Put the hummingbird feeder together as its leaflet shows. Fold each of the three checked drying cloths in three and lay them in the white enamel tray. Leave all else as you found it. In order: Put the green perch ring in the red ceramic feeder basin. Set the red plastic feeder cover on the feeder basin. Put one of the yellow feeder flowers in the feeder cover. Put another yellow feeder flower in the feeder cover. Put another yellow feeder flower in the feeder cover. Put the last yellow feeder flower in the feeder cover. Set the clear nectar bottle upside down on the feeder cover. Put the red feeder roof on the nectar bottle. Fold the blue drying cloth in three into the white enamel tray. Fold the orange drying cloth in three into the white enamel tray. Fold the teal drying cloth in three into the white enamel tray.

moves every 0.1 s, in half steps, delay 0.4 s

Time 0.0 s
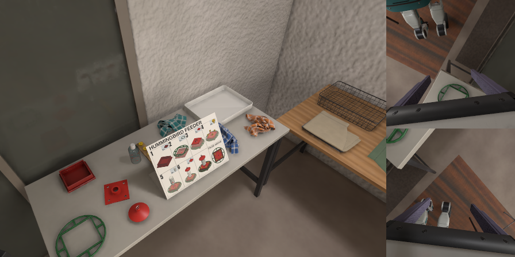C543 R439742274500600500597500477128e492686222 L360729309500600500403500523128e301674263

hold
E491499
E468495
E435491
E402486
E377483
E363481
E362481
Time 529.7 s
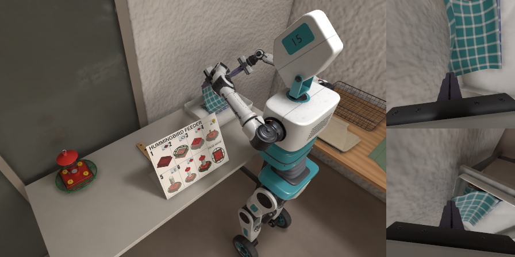C543 R565740638426567503551559437002e668696583 L520735601466579550550561438002e537662495

R499504504503500500500
hold
R500500500
hold
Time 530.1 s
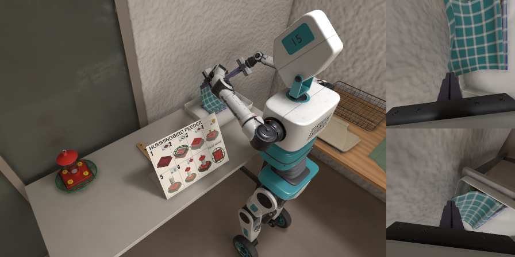C543 R563742640424565505549563439002e666698583 L517738603465578551549562439002e537667496

hold
R499498502 L497498503502500501500
R498498506502500501500 L495496506
R497498510504502501500 L495496509503502503500
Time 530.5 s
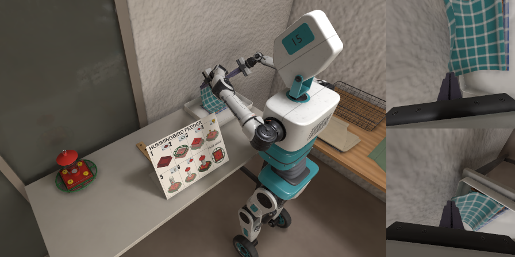C543 R562743641424565506549563440002e666698583 L517738604464578551549562439002e537668496

R496498515506502502500 L492496512505500504500
R494496516506502502500 L490496512505500504500
R494498516504502501500 L490496512505500504500
R497506510504504498500 L494506508
R499512502 L500516500500500500500
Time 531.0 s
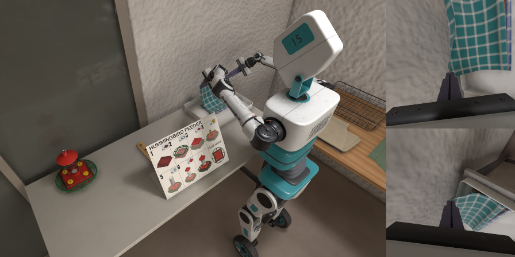C543 R562742642424564507548564441002e665698583 L517737605464577553548564440002e538668496

R504516495500502497500 L505520497498500499500
R506516492498502496500 L505520494497500497500
R508514491 L508518491497500497500
R509512489500502497500 L510516488497500497500
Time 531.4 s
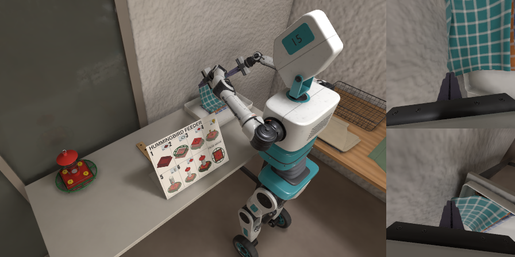C543 R561742645424564511547566442002e664698582 L515737607462575555547566442002e539670497

R509512489498502496500 L512514486497500497500
R509510489498500496500 L510512485496500499500
R510512488498500496500 L509514487496498499500
R510512488498502496500 L510514488497498497500
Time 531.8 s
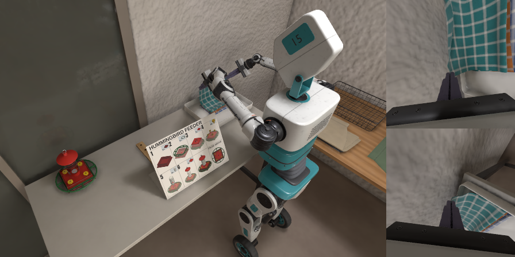C543 R562746643425565512548565441002e665698582 L516742606463576553548565441002e538671497

R510512488498502496500 L512514486497500497500e487508494
R510512488498502496500 L509514487
R510512488498502496500 L510516488497500497500
R510512488 L512514486496500499500
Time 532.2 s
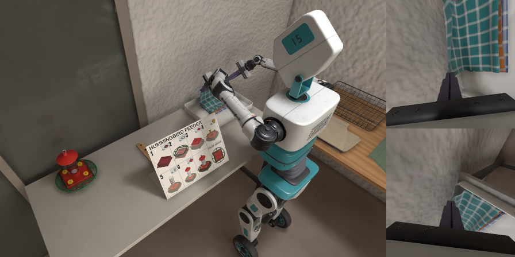C543 R564748641427568512549563440002e668699582 L518745603464578551549562439002e538670497

R509510489500500497500 L512512486
R509510487500502497500 L510512485497498500500
R510508488500502497500 L510514485497498497500
R510510488500500497500 L513514488497500497500
